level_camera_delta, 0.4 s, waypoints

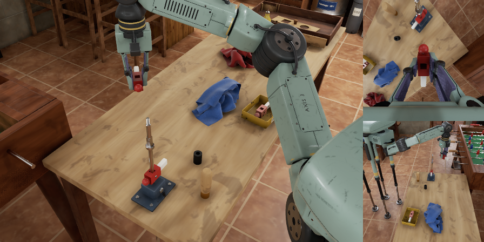R -117 480 750, 0 100 1, -99 0 -16, 23. Base. Camera 806, 0 64 77, 100 0 0

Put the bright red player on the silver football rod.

R520487429499552500477 B500500500
